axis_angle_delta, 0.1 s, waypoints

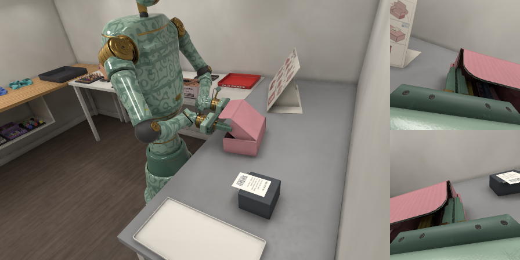R 440 -106 128, 99 -7 -13, -7 -100 -4, 2. L 445 98 121, 99 2 -12, 3 -100 4, 2. Base. Camera 690 -937 671, -39 76 -52, 92 38 -13

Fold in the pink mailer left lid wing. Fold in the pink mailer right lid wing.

right position: 0.0 0.0 0.0; rotation: 0.19 -0.84 -0.51 0.3; gripper: 0.0
left position: 0.0 0.1 -0.1; rotation: 0.32 0.59 0.74 0.7; gripper: 0.0
base: 0.0 0.0 0.0
